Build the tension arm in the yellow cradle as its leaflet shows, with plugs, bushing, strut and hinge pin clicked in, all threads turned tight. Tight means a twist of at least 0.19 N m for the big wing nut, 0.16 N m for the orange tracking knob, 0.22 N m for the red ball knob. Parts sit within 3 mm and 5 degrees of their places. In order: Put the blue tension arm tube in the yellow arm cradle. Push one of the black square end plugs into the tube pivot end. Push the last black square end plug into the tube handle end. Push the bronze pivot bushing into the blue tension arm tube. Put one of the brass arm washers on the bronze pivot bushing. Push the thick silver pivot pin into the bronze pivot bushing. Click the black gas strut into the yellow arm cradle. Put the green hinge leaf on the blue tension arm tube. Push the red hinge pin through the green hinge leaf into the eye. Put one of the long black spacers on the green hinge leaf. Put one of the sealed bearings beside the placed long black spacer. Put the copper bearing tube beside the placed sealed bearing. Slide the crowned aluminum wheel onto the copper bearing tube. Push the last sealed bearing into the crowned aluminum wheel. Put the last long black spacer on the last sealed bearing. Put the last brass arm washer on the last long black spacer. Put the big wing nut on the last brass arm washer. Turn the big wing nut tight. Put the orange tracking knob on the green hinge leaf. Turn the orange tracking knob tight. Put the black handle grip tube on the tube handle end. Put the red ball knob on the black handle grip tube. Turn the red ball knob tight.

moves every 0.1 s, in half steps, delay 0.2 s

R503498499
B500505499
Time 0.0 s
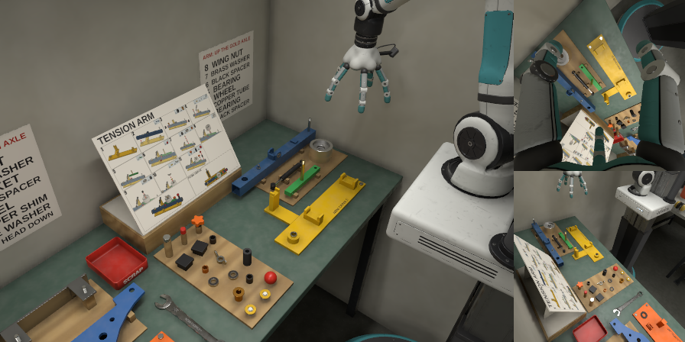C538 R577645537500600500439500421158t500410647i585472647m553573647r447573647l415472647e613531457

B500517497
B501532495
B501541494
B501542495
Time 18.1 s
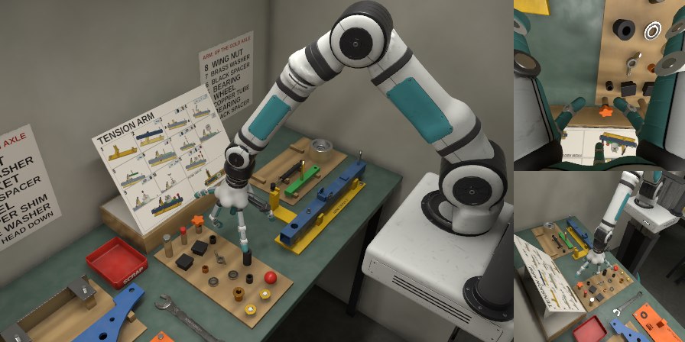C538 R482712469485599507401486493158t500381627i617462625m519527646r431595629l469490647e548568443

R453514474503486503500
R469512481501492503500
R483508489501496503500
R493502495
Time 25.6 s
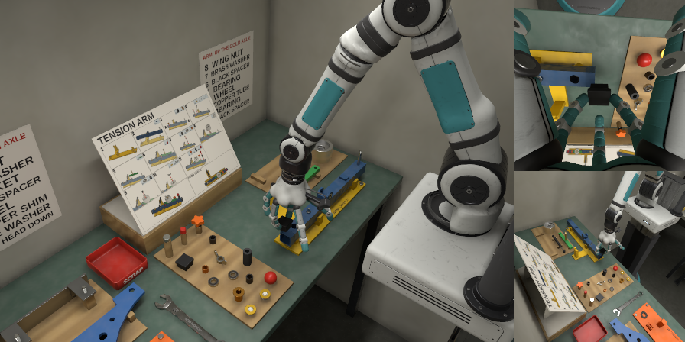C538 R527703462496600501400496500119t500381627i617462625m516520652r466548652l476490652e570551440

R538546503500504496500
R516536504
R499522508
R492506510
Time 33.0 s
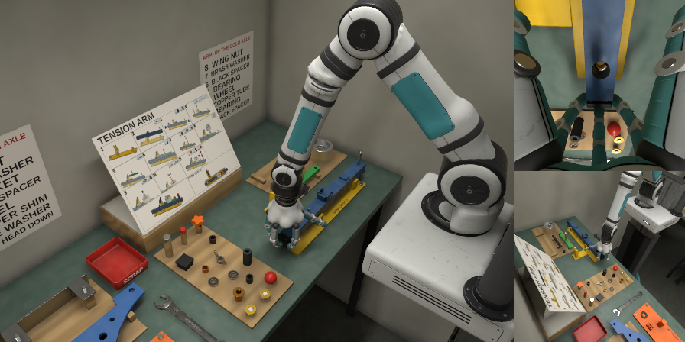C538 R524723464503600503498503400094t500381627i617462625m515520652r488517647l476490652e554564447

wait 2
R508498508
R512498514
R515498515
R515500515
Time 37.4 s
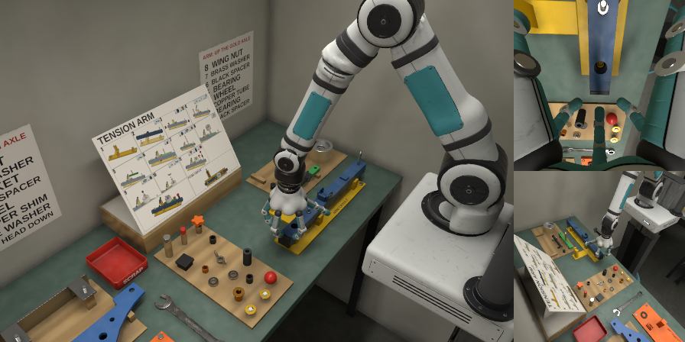C538 R525713466503600503498503400110t500381627i617462625m523531647r482525647l464488647e561557444

Rt500521515i486505512m499499500r494508500
Rt500526515i485505512l501500500
Rt500522509i484505510
Rt500518506i484505509
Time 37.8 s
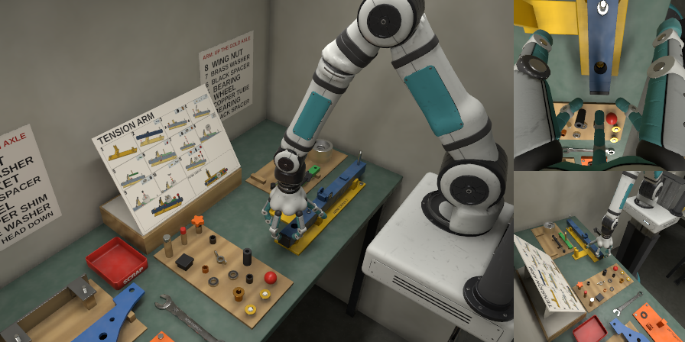C538 R525713465503600503498503400102t500401642i604466636m522530647r476533647l464489647e561557444

Rt500513502i485505508
Rt500512500i487504505
Rt500511500i490503503
Rt500512499i493502502
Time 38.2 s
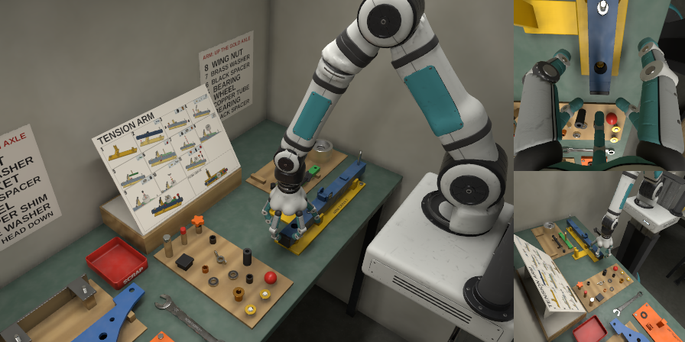C538 R525713466503600503498503400088t500425650i586472647m522530647r475534647l465489647e561557444

Rt500512498i493502501
Rt500511497i493502501
R502496501500502500500i494502501
R494494498500514500500i494502500
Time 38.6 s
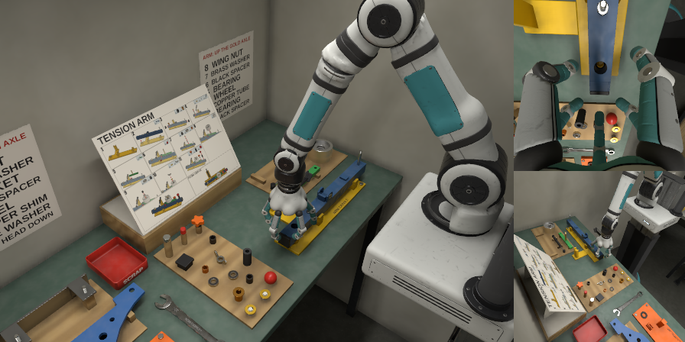C538 R525713466503600503498503400077t500440648i576475650m522530647r475534647l465489647e561557444

R486492496499530502500i494502500
R474488494501550503500i495502500
R466484492501568503500i495502499
R459486489501578503500i495502499
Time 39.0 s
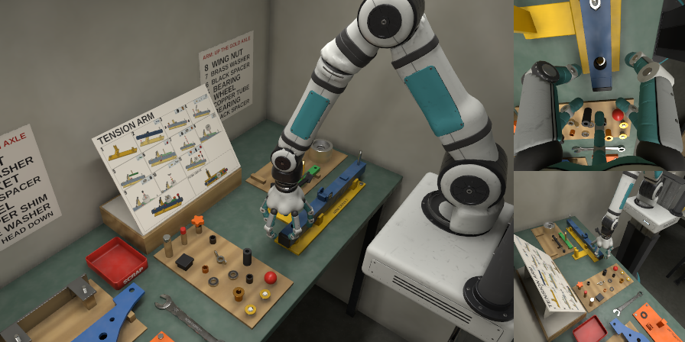C538 R523712465502600502481503402074t500445647i568478650m522530647r475534647l465489647e561557444

R456488490501584503500i495502499
R454490490501586503500i494502499
R454494490501588503500i494502499
R456496490501588503500i494502499
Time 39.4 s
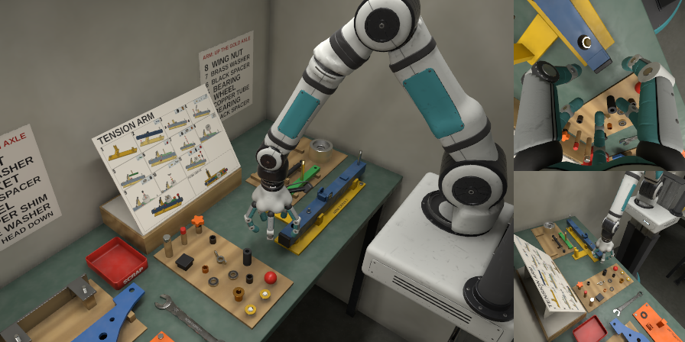C538 R513709463502600502428503430074t500445647i562480649m522530647r475534647l465489647e559558441

R456494490500588504500i495502498
R454492490500588504500i496501498
R457494488501586503500
R456494490501586503500
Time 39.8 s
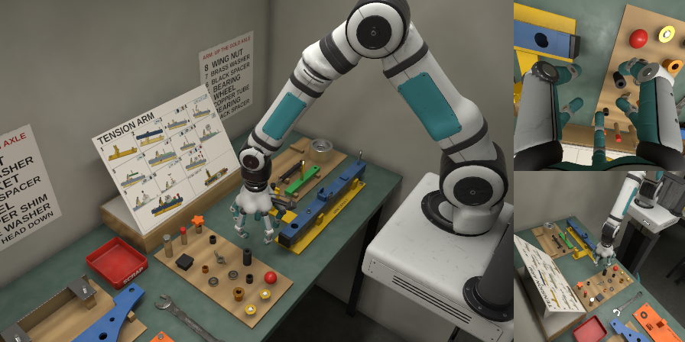C538 R502708460502600502400502491074t500445647i554483647m522530647r475534647l465489647e555560439

R454494490499588502500
R454494490499588502500
R456494490501586503500
R457494488501586503500
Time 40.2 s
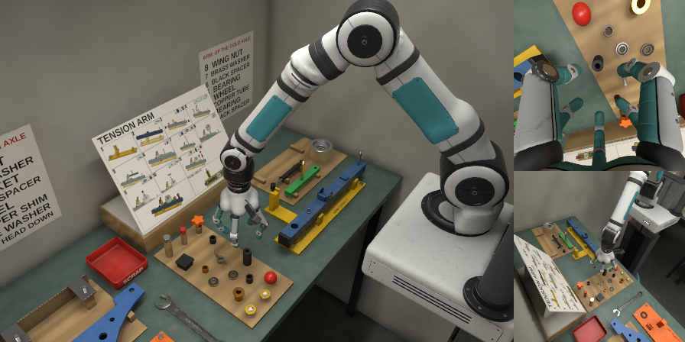C538 R491707458502600501416501555074t500445647i553483646m522530647r475534647l465489647e551564438

R454494490500588504500
R456494490501588503500
R456494490499588502500
R456494490499586502500
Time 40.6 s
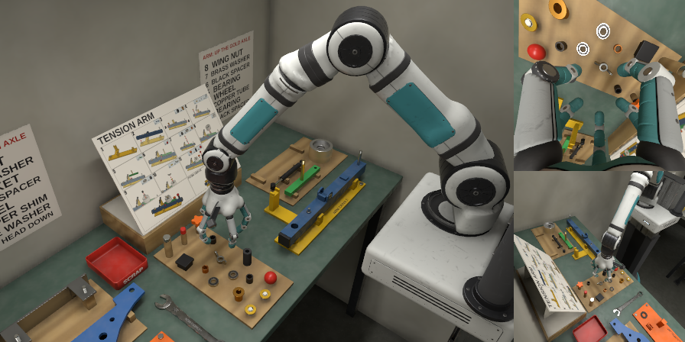C538 R481706456501600501469499595074t500445647i553483646m522530647r475534647l465489647e547567437

R454492490501586503500
R454494490501588503500
R454496490499588502500
R456502490499586502500
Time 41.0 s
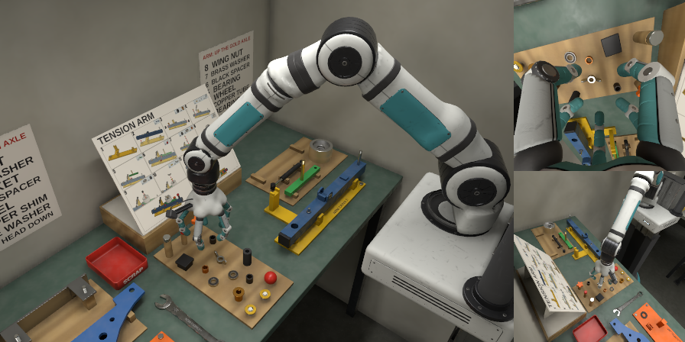C538 R470705453501600501534499594074t500445647i553483646m522530647r475534647l465489647e542572435

R456508490501586503500
R459516489501584503500
R463522489499576502500
R469532491499562502500
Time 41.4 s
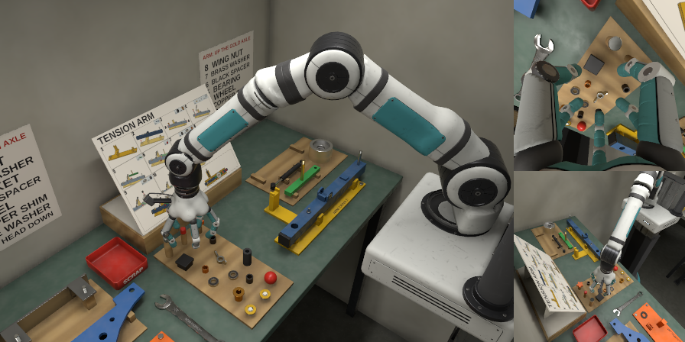C538 R460707451501600501585499552074t500445647i553483646m522530647r475534647l465489647e537578434

R478540495499546502500
R488534497499530502500
R494520500499518502500
R498508499
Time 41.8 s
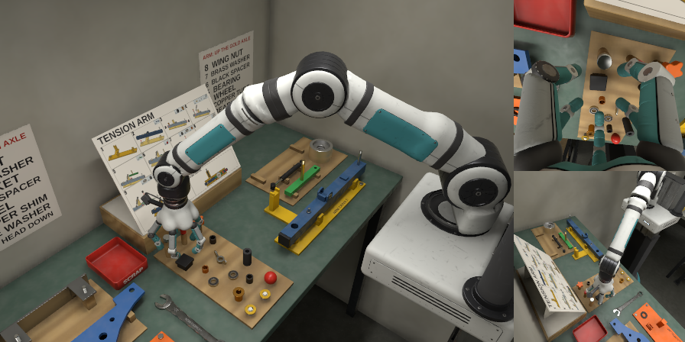C538 R453715449500600500599500512074t500445647i553483646m522530647r475534647l465489647e532587434

R502502501502502501500
hold
hold
hold
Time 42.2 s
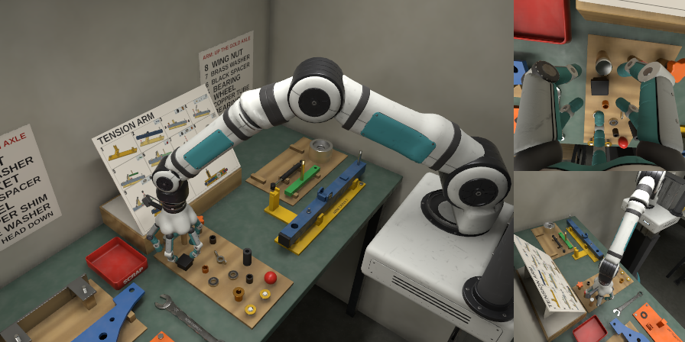C538 R452717449500600500600500506074t500445647i553483646m522530647r475534647l465489647e531590434

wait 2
R504512500
R504528500
R504538500498498499500
R504540500
R504532500
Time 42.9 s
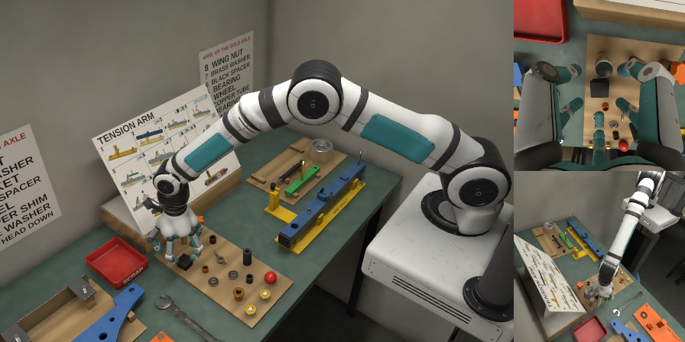C538 R452720449500600500600500506074t500445647i553483646m522530647r475534647l465489647e530592434

R503520499
R503508499
hold
hold
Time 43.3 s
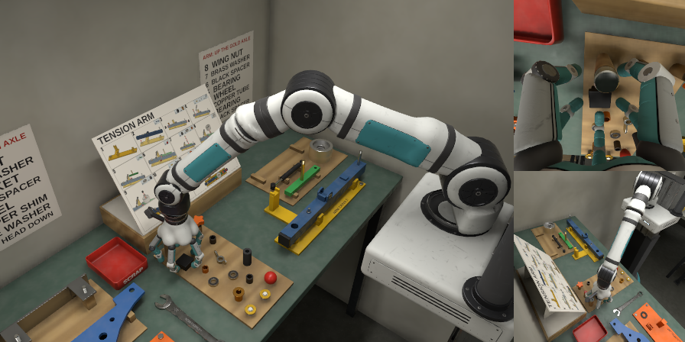C538 R452728449501600500600499507074t500445647i553483646m522530647r475534647l465489647e528597435

R504498502m494492500l509503500
Rm496494501l507502501
Rm496494501l507502501
Rm496494501l507502501
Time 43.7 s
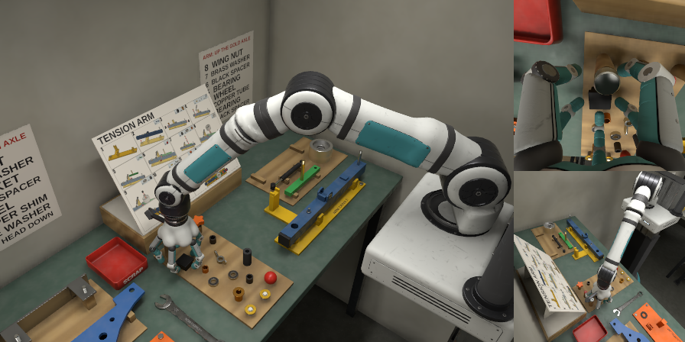C538 R452728449500600500600500507071t500445647i553483646m519527647r475534647l469490647e528598435

Rm496494501l507502501
Rm495493500l508503500
Rm494493499l508503500
Rm493492498l509504499
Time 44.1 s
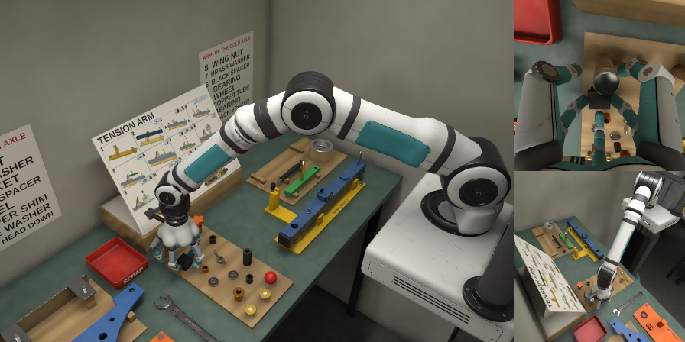C538 R452728449500600500600500507067t500445647i553483646m516521649r475534647l475491649e528598435

Rm492492497l510505497
hold
hold
R502482501
R504462502
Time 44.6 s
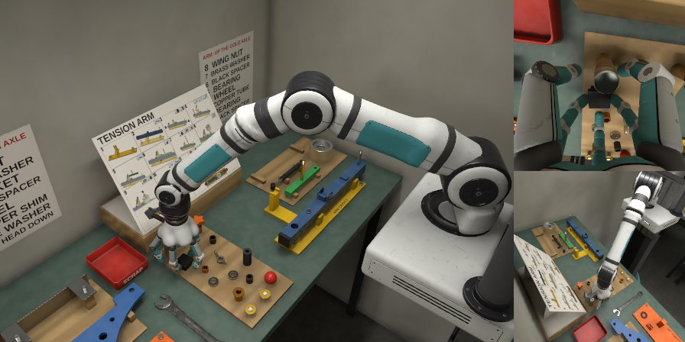C538 R452728449500600499600500507067t500445647i553483646m516521651r475534647l476492651e528598435

R511438505499496502500
R522424509499486502500
R547432522500468500500
R574450535501452498500
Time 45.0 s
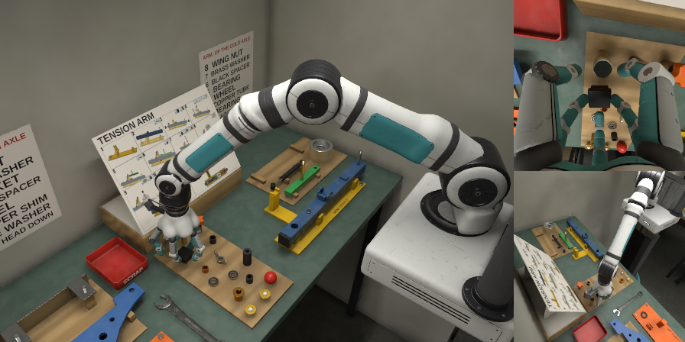C538 R454718450500600499600500510066t500445647i553483646m516520651r475534647l476491651e530592435

R588466544500442500500
R595478547500436500500
R597484547501434498500
R597484547501434498500
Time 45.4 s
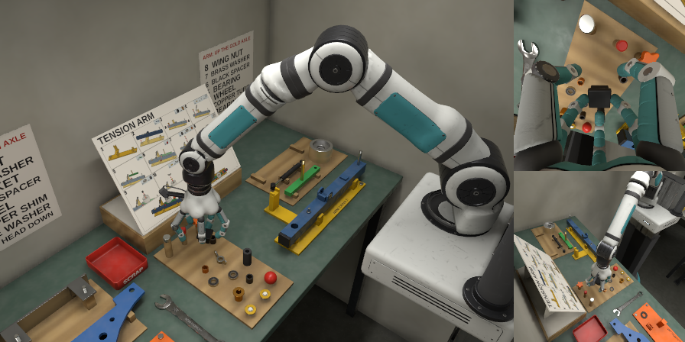C538 R470708458499600499589501546066t500445647i553483646m516520651r475534647l476491651e540576438

R597484547500434500500
R597484547500434500500
R597484547501434498500
R595484548501434498500
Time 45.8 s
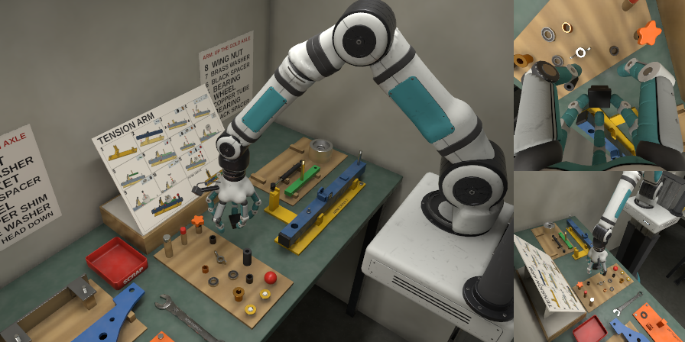C538 R491705468499600499555501584066t500445647i553483646m516520651r475534647l476491651e551565442

R595484548500434500500
R597484547500434500500
R597484547501434498500
R597484547501434498500
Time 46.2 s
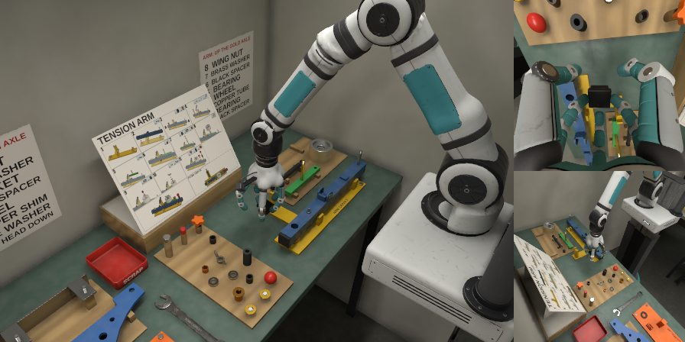C538 R512702479499600499507501600066t500445647i553483646m516520651r475534647l476491651e562558447

R597484547503434499500
R597484547503434499500
R597484547501434498500
R596484549501434498500
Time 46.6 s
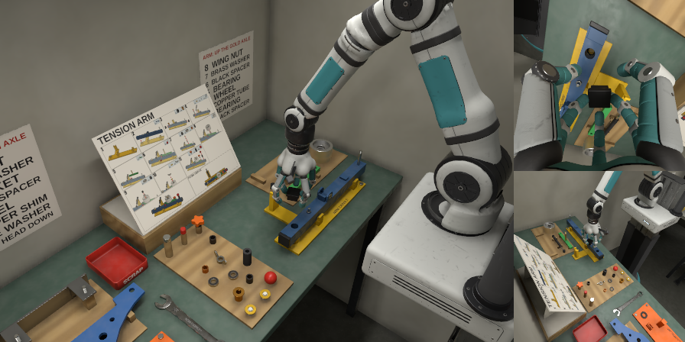C538 R533699489499600500458500591066t500445647i553483646m516520651r475534647l476491651e574552450

R596488549501432498500
R597494547501432498500
R595504547501434498500
R592514545501438498500
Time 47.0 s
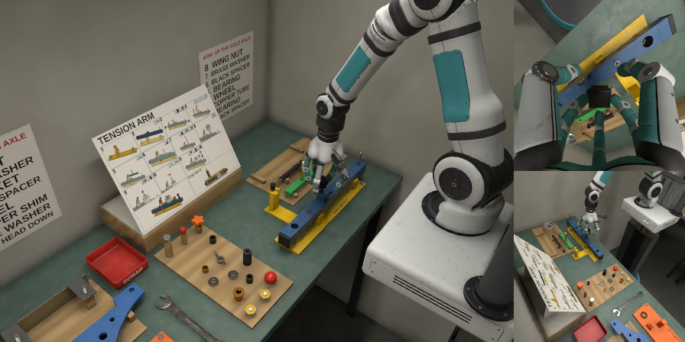C538 R554696500499600500418500558066t500445647i553483646m516520651r475534647l476491651e585549453

R577540539501448498500
R559566529501460498500
R541568522501470498500
R530556517503478499500
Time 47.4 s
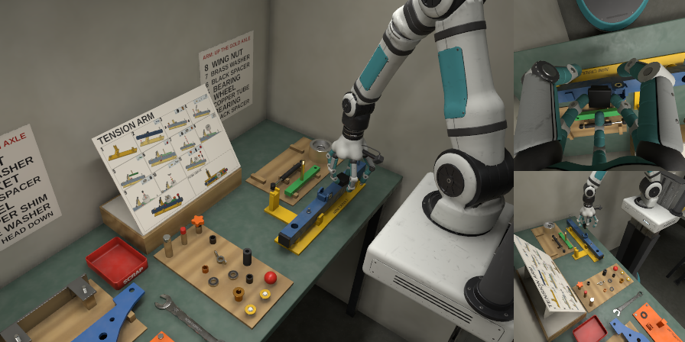C538 R573703509500600499402500519066t500445647i553483646m516520651r475534647l476491651e592551460

R512540512502488501500
R499526508
R491508507
R488494508
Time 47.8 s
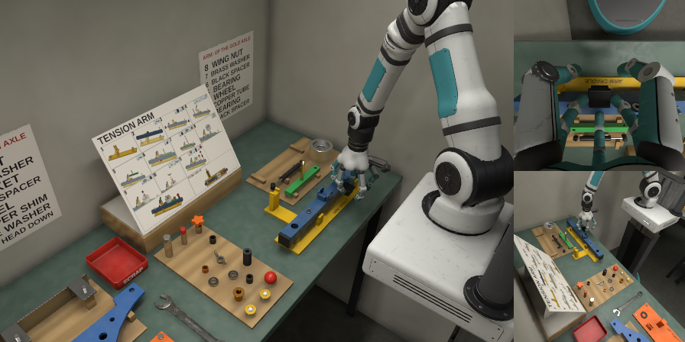C538 R577714512499600499400499505066t500445647i553483646m516520651r475534647l476491651e592558472

R487488510
R486490512
R484494513
R482498512
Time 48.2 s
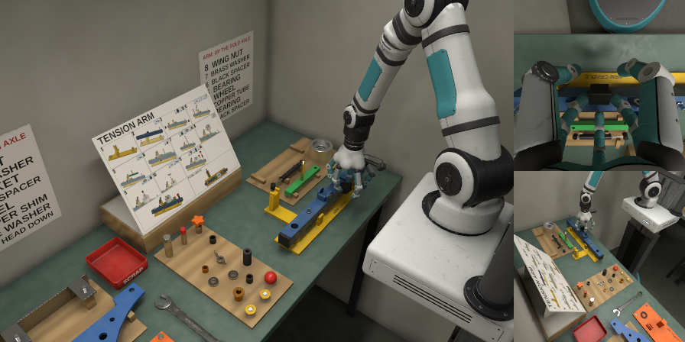C538 R575713514500600500400500505066t500445647i553483646m517519651r475534647l477490651e590559473

R479500515
R476500520
R474500521
R472500521
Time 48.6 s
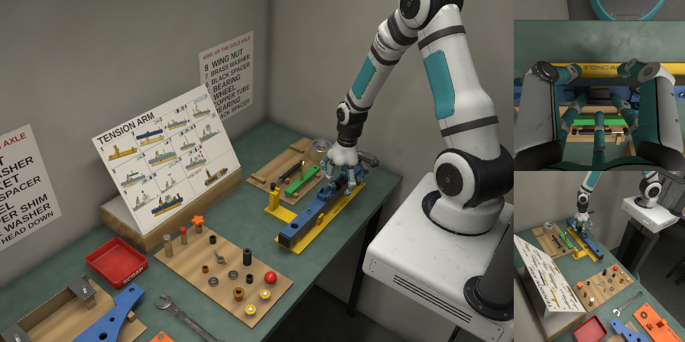C538 R570713518500600500400500505066t500445647i553483646m516519651r475534647l477491651e588560473

R478504517
R486508512
R492510508
R496510505
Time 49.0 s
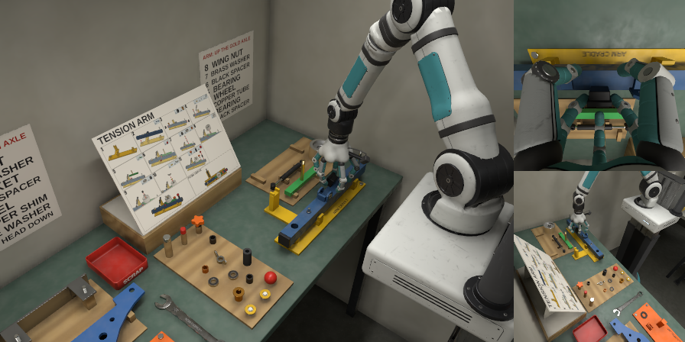C538 R564714522500600500400500505066t500445647i553483646m516520651r475534647l477491651e586563475

hold
R501500498
R501488498
R500478500
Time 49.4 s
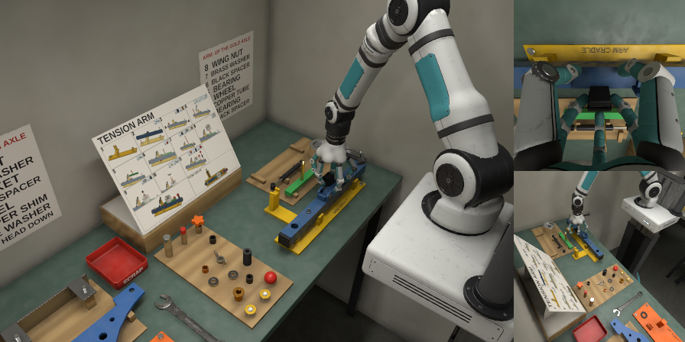C538 R563715524500600500400500505066t500445647i553483646m516520651r475534647l476491651e584565477

R500472500
R500472500
R500476500
R500482500
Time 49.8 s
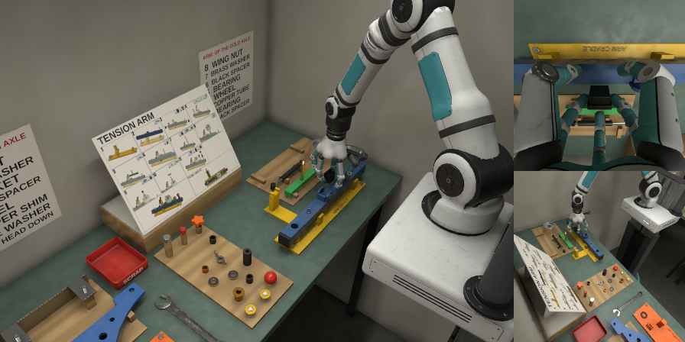C538 R563711524500600500400500505066t500445647i553483646m516520651r475534647l476491651e585563474

hold
hold
R501498498
hold
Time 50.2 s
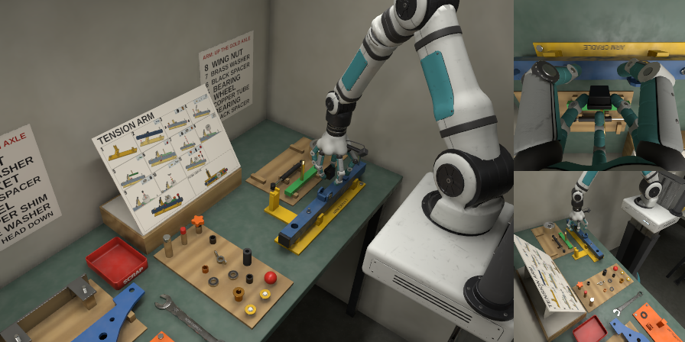C538 R563708524500600500400500505066t500445647i553483646m516520651r475534647l476491651e586561472

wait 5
R501500498
hold
hold
hold
Rr504494502
hold
Rr504494502
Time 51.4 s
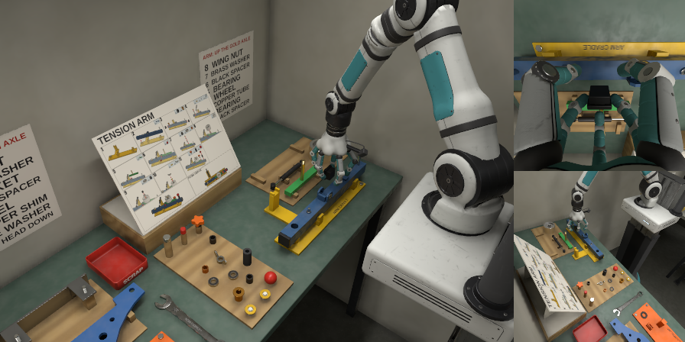C538 R563708524500600500400500505066t500445647i553483646m516520651r475534647l476491651e586561472

Rr506492500
Rr506491499
Rr507491498
Rr506492498
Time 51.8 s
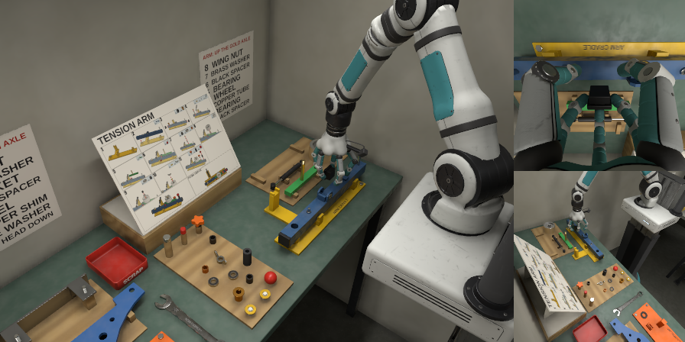C538 R563708524500600500400500505061t500445647i553483646m516520651r480528649l476491651e586561472

hold
hold
hold
R512490507501512498500
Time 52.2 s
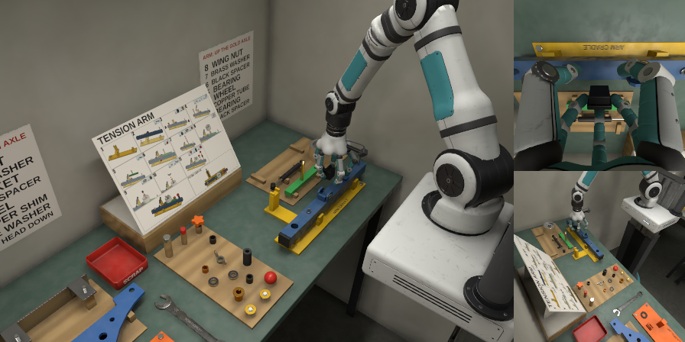C538 R563708524500600500400500505052t500445647i553483646m516520651r487518647l476491651e586561472

R525482519501528498500
R538474533502546501500
R550468545502560501500
R560464553503570499500
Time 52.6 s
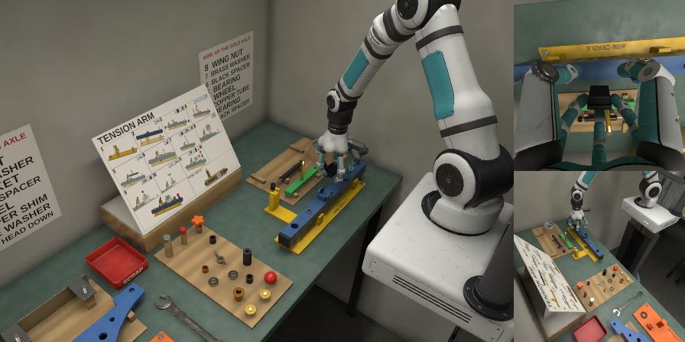C538 R565706526500600500401500515051t500445647i553483646m516520651r488517647l476491651e587560472

R565460558503578499500
R567458558503580499500
R567460558503580499500
R566468560504580502500
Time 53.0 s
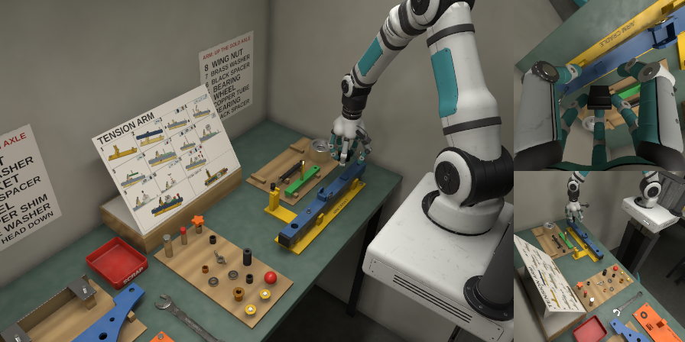C538 R577699537501600501422500563051t500445647i553483646m516520651r488516647l476491651e595559473

R565484558504578502500
R556522547503566499500
R543560538503550499500
R527580524503534499500
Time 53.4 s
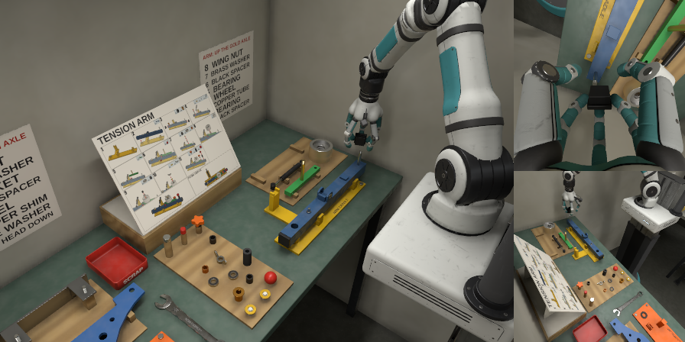C538 R592693551501600503473498596051t500445647i553483646m516520651r488516647l476491651e602560476

R516580513502520501500
R509570504502510501500
R506558500503506499500
R503548499
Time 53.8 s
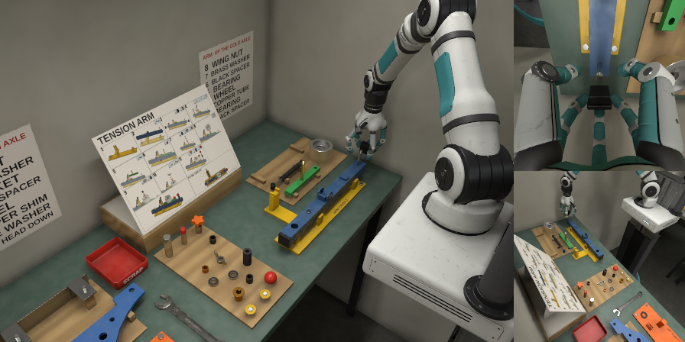C538 R599708557502600502501498600051t500445647i553483646m516520651r488516647l476491651e604571487

R501540498502500501500
R501530498
R501520498
R499508497
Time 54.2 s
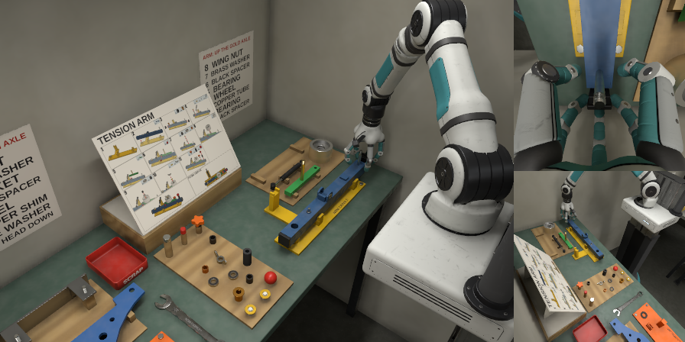C538 R599720558502600503504497600051t500445647i553483646m516520651r488516647l476491651e604578492

hold
R502498496
hold
hold
